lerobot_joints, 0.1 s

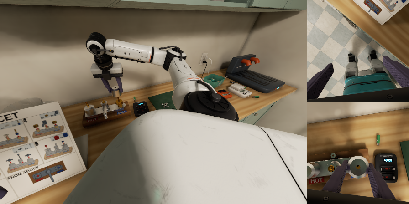R joints 97 73 -84 100 -103 102 88, 462 -486 174, 13 -26 -96, -90 -43 -1, 51. L joints 126 19 -81 103 -52 100 -89, 304 28 324, 0 0 -100, 0 -100 0, 128. Torso joints 396. Base. Head -71 39. Camera 97 -81 495, 25 -73 -63, -95 -32 0
{"right_j1.pos": 96.8, "right_j2.pos": 73.3, "right_j3.pos": -83.6, "right_j4.pos": 99.5, "right_j5.pos": -103.3, "right_j6.pos": 101.8, "right_j7.pos": 87.9, "right_grip.pos": 40, "left_j1.pos": 125.9, "left_j2.pos": 18.8, "left_j3.pos": -81.2, "left_j4.pos": 103.2, "left_j5.pos": -51.7, "left_j6.pos": 100.0, "left_j7.pos": -89.3, "left_grip.pos": 100, "t1.pos": 395.6, "forward.pos": 0.0, "left.pos": 0.0, "turn_left.pos": 0.0, "pan.pos": -71.4, "tilt.pos": 39.4}

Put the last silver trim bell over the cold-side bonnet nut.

{"right_j1.pos": 96.5, "right_j2.pos": 73.2, "right_j3.pos": -83.7, "right_j4.pos": 99.4, "right_j5.pos": -103.4, "right_j6.pos": 101.6, "right_j7.pos": 87.9, "right_grip.pos": 32, "left_j1.pos": 125.9, "left_j2.pos": 18.8, "left_j3.pos": -81.2, "left_j4.pos": 103.2, "left_j5.pos": -51.7, "left_j6.pos": 100.0, "left_j7.pos": -89.3, "left_grip.pos": 100, "t1.pos": 395.6, "forward.pos": 0.1, "left.pos": 0.0, "turn_left.pos": 0.0, "pan.pos": -71.4, "tilt.pos": 39.4}
